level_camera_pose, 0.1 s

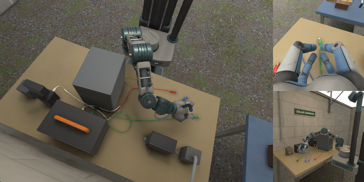R 383 836 258, 79 61 4, -40 57 -72, 22, tips 0 -20 157, 20 0 158, 0 20 157, -21 0 157. Base. Camera 922, 8 90 42, 100 -9 0
R596709315579561504460557428022t500500500i500500500m500500500r500500500 B500500500

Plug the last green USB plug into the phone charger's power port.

R601714312581557512471558424022
